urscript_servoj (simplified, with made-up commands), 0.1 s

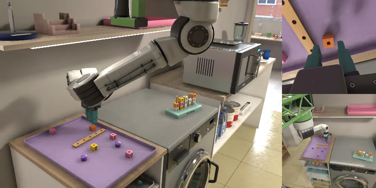R joints -51 59 90 79 -60 -84 -116, 824 28 63, -1 0 -100, 100 -7 -1, 33. Torso joints 579. Base. Camera -82 704 624, 62 -70 -35, -75 -67 3
servoj([-0.8824, 1.0300, 1.5758, 1.3850, -1.0435, -1.4747, -2.0283])
rq_move(164)
set_torso([0.579])
set_base([0.000, 0.000, 0.0000])

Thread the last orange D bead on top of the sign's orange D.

servoj([-0.8758, 0.9931, 1.5874, 1.3418, -1.0124, -1.4353, -2.0034])
